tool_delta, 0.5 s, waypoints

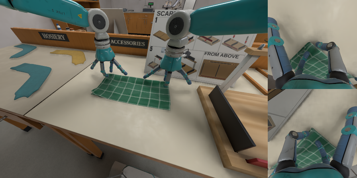R 145 254 321, 2 100 0, -25 1 -97, 28, tips 0 -21 123, 96 0 108, 0 21 123, -96 0 109. L -129 252 397, 0 100 -1, 27 1 96, 28, tips 0 21 123, 96 0 108, 0 -21 123, -93 0 111. Base. Head 16 43. Camera 277, 0 68 73, 100 0 0

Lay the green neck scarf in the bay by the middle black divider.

R492519471500500518522t500489500i500500500m500511500r499500500 L507491463500500504499t500500500i500500500m500500500r497500497 B500500500 E499500
